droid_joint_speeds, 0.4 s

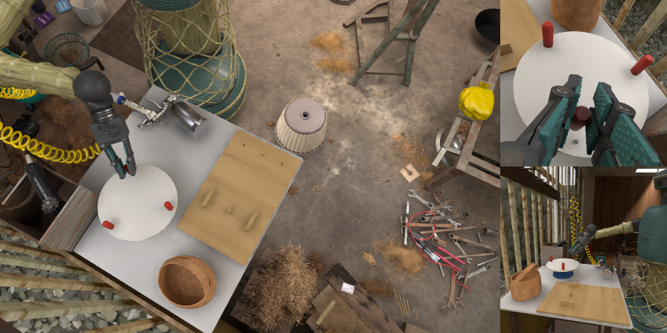R joints 67 40 114 114 40 74 51, 844 -57 154, 70 22 -68, 30 -95 1, 17. Torso joints 555. Base. Camera 1184 279 1054, -35 1 -94, 2 100 0

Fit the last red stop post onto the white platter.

[-0.06, 0.09, -0.02, 0.10, -0.04, -0.04, 0.04, 0.92, 0.000, 0.000, 0.000, 0.000]
